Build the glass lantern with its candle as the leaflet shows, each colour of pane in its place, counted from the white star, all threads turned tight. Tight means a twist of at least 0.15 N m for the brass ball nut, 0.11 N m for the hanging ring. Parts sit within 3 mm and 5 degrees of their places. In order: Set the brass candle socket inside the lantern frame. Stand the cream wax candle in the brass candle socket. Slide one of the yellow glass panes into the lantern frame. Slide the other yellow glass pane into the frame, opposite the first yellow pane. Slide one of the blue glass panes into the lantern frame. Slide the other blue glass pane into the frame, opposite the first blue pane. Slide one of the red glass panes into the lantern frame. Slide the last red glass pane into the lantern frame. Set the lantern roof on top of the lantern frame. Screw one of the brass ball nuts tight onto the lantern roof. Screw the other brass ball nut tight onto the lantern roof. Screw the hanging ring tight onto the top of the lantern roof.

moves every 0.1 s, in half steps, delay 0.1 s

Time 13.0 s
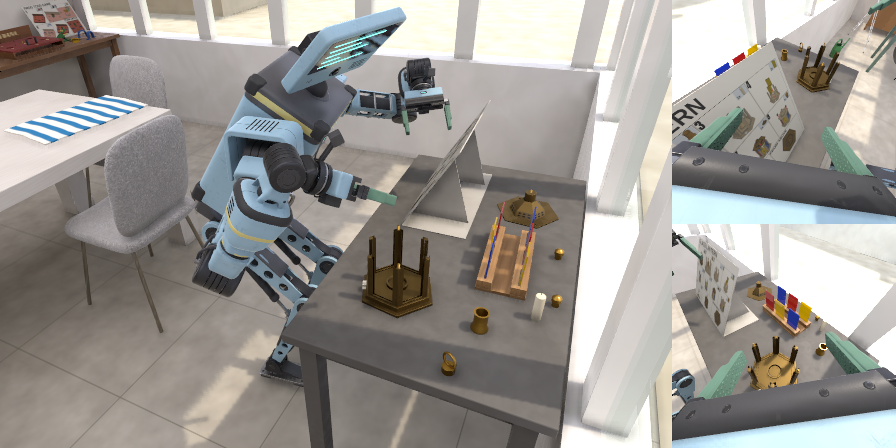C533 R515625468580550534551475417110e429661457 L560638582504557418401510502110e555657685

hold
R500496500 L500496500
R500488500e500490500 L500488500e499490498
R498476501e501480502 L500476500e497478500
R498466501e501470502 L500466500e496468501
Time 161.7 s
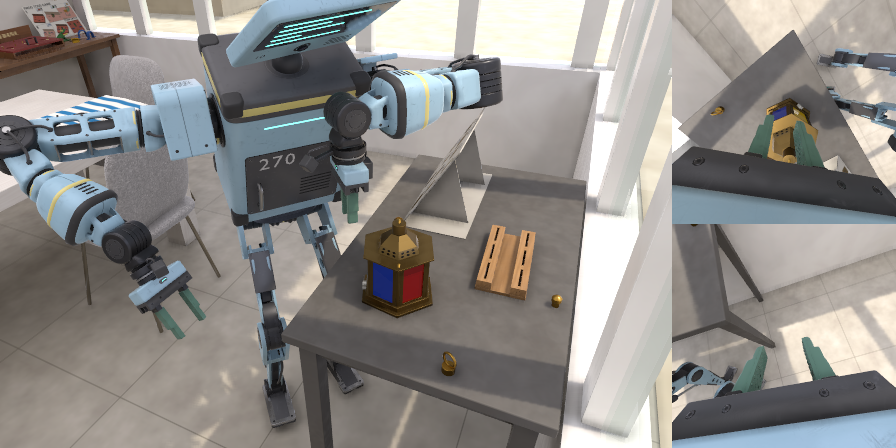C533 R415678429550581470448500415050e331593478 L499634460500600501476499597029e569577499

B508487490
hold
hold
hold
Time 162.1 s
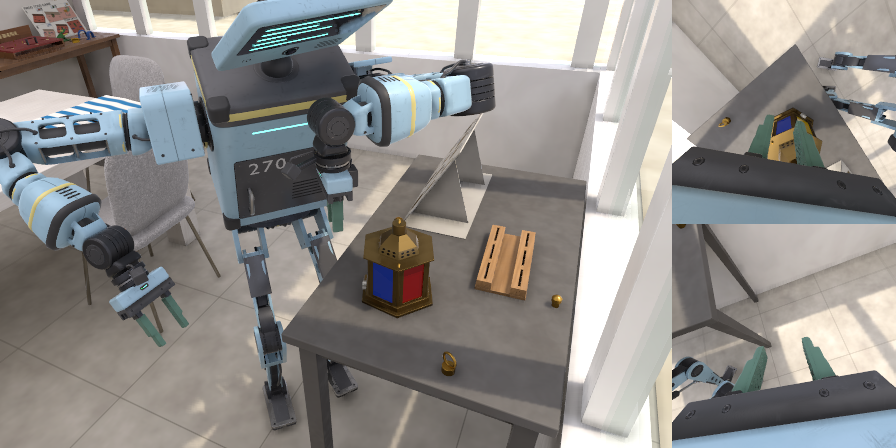C533 R409678426549581468446500416050e325593477 L493633455500600501478499598029e563577490

hold
hold
hold
hold
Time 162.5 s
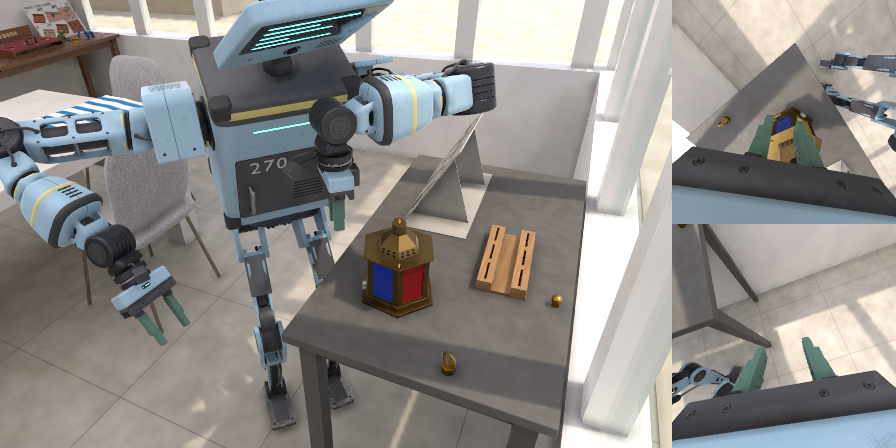C533 R409678426549581468446500416050e325593477 L494633455500600500478500598029e563577490

hold
L526510502500492500521
L555520504500482500500
L581528506500474500500
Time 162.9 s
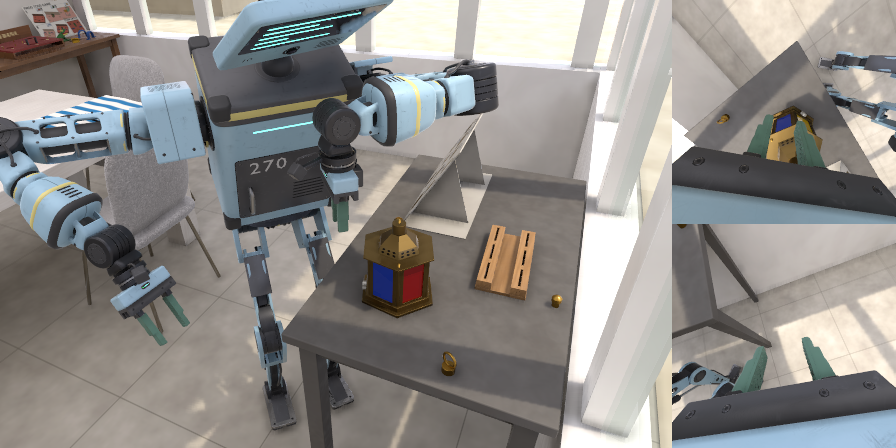C533 R409678426549581468446500416050e325593477 L499636456500600500472500596045e567579492

L594532506500472500500
L599536505500470500500
L599536505500468500500e558522556
L600536508500468500500e556518562
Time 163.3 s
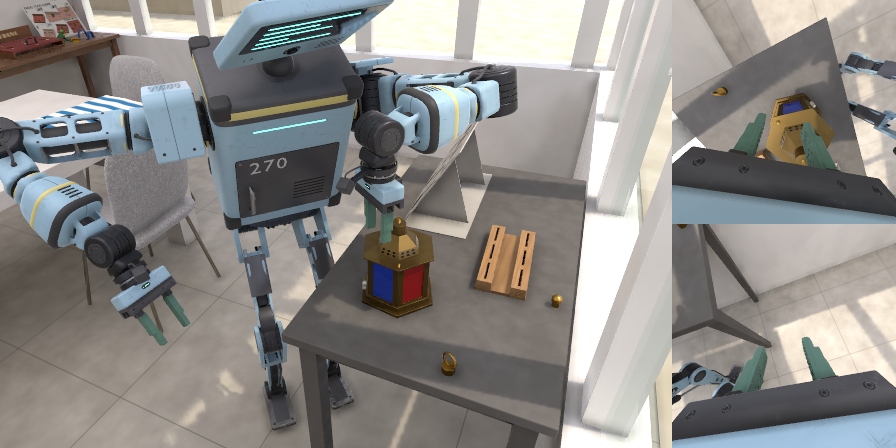C533 R409678426549581468446500416050e325593477 L517642457499600500454499589050e578583501

L600534508500468500500e548522559
L601536506500468500500e542524557
L601536506501468498500e536522555
L598536506501468498500e532518554
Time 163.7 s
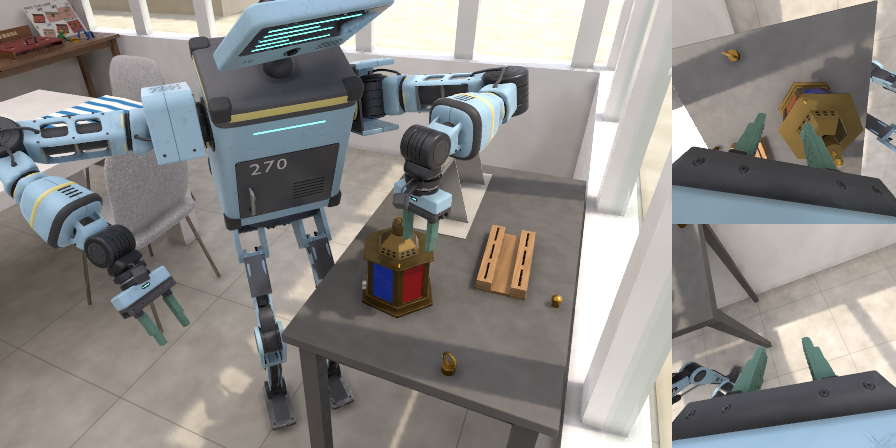C533 R410678426549581468446500416050e325593477 L541651458499600501432499573050e591589517

L598538506500468500500
L598542506500468500500
L598540506500468500500
L598542506501468498500
